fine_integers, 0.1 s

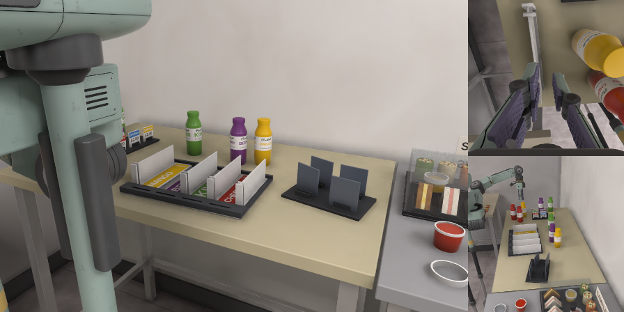R 518 448 993, 0 -1 -100, -9 -100 1, 16. Base. Camera -177 -479 1241, 84 41 -34, 44 -90 1
51824,44846,99313,31244,-1331,20,1600,0,0,0

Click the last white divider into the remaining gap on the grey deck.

51905,46357,95913,31446,-104,-5,1600,1,5,0
